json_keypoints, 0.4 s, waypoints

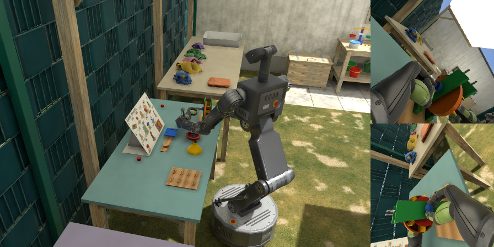R 452 8 113, 69 72 -1, 62 -60 -50, 14, tips 16 32 124, 24 62 125, 7 60 125, -10 43 56, -22 41 51. L 524 89 111, -27 -96 5, -96 27 -6, 0, tips 21 -44 80, 17 -48 125, 6 -44 75, -10 -40 67, -22 -38 60. Base. Camera -1195 1392 1282, 71 -48 -52, -55 -84 2
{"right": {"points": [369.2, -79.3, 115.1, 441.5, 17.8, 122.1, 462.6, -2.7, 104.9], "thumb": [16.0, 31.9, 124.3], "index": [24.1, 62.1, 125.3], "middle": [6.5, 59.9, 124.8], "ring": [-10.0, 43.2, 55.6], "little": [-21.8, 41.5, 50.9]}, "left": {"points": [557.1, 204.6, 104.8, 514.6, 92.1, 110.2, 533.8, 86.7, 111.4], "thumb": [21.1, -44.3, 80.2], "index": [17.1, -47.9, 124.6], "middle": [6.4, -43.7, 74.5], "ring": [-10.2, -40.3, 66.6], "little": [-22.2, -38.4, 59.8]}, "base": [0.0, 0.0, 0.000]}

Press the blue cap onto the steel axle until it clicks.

{"right": {"points": [372.3, -76.7, 115.4, 447.9, 17.0, 118.6, 460.6, 4.9, 108.4], "thumb": [17.1, 40.9, 122.1], "index": [23.1, 57.0, 124.0], "middle": [6.2, 56.5, 123.4], "ring": [-10.4, 42.6, 55.7], "little": [-21.2, 41.0, 51.8]}, "left": {"points": [557.6, 205.2, 105.1, 515.1, 92.7, 110.4, 534.3, 87.3, 111.6], "thumb": [21.2, -44.1, 80.5], "index": [17.1, -47.4, 124.4], "middle": [6.2, -43.5, 75.2], "ring": [-10.3, -40.3, 66.7], "little": [-22.5, -38.3, 60.5]}, "base": [0.1, 0.0, 0.000]}
